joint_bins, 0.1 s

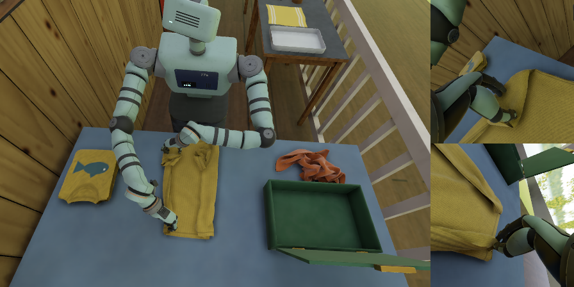R joints 81 27 -45 50 93 -64 -29, 716 -52 845, 27 -5 -96, 35 94 5, 0, tips 13 35 103, 18 47 105, 3 45 104. L joints 79 32 -67 111 90 -69 22, 390 -87 837, 0 0 -100, -1 100 0, 39, tips 12 -13 104, 18 -65 106, 4 -65 105. Torso joints 170. Base. Camera 875 85 1697, -53 2 -85, -5 100 5

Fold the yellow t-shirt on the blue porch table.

128 128 128 128 128 128 128 0 128 128 128 128 128 128 128 128 128 126 127 127 128 125 129 128 126 128 128 128 128 128 128 128 128 128 128 128 128 128
